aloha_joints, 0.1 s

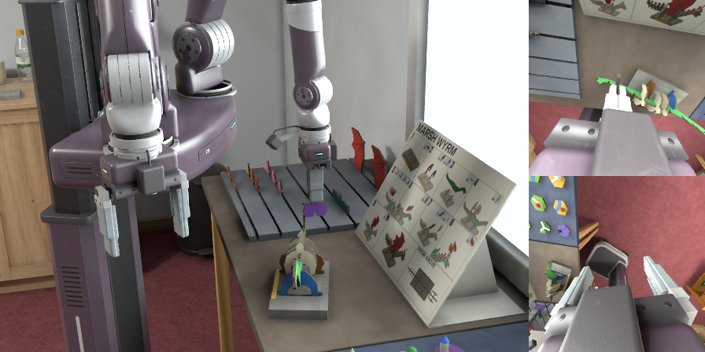R joints 67 10 10 132 0 28 -23, 166 -440 288, 0 0 -100, -71 -71 0, 94. L joints -17 14 54 107 -3 5 42, 310 113 134, 1 0 -100, 37 -93 0, 4. Torso joints 764. Base. Camera 553 -1306 719, -23 91 -35, 97 23 -4
[-0.296, 0.239, 0.943, 1.861, -0.055, 0.091, 0.735, 0.05, 1.174, 0.169, 0.182, 2.305, 0.002, 0.482, -0.394, 1.00, 0.764, 0.000, 0.000, 0.000]

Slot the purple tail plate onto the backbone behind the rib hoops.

[-0.454, 0.270, 0.932, 1.842, 0.031, 0.091, 0.642, 0.01, 1.175, 0.170, 0.182, 2.305, 0.004, 0.483, -0.396, 1.00, 0.764, 0.000, 0.000, 0.000]
